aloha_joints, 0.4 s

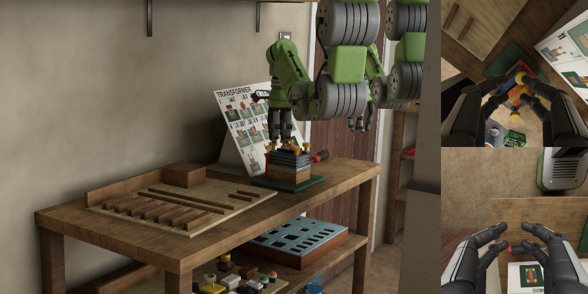R joints 51 -22 81 54 62 -150 -78, 332 -504 135, 0 0 -100, 0 100 0, 22, tips 18 -19 147, 18 19 147, -18 19 147, -18 -19 146. L joints -43 6 58 51 67 -156 -117, 430 -126 147, -1 0 -100, 69 -72 -1, 22, tips 18 19 147, 18 -19 146, -18 -18 146, -18 18 146. Torso joints 771. Base. Camera -513 1476 536, 57 -79 -22, -81 -59 2
[-0.744, 0.105, 1.018, 0.893, 1.173, -2.723, -2.037, 0.17, 0.018, 0.019, 0.147, 0.018, -0.019, 0.146, -0.018, -0.018, 0.146, -0.018, 0.018, 0.146, 0.883, -0.381, 1.421, 0.946, 1.083, -2.625, -1.368, 0.18, 0.018, -0.019, 0.147, 0.018, 0.019, 0.147, -0.018, 0.019, 0.147, -0.018, -0.019, 0.146, 0.771, 0.000, 0.000, 0.000]

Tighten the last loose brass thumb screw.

[-0.742, 0.029, 1.214, 0.707, 1.014, -2.538, -1.266, 0.18, 0.019, 0.019, 0.147, 0.018, -0.019, 0.147, -0.018, -0.019, 0.147, -0.018, 0.019, 0.146, 0.883, -0.381, 1.421, 0.946, 1.083, -2.624, -1.368, 0.18, 0.018, -0.020, 0.146, 0.018, 0.020, 0.147, -0.018, 0.019, 0.147, -0.018, -0.019, 0.147, 0.771, 0.000, 0.000, 0.000]
